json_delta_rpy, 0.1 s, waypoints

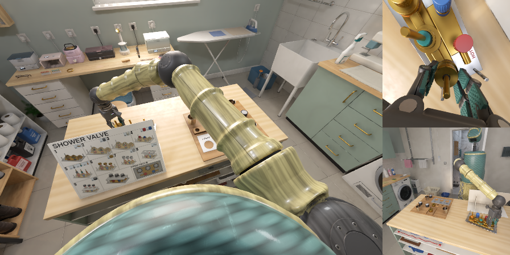R 817 261 926, 0 -1 -100, -56 83 0, 47. Base. Head -16 50. Camera 124 -21 1615, 61 -18 -77, -27 -96 0

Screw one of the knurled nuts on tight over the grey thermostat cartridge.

{"arm": {"position": {"x": -0.4, "y": 0.0, "z": 1.0}, "rotation": {"roll": 0.0, "pitch": -0.5, "yaw": -27.0}, "grip": 0.34}}
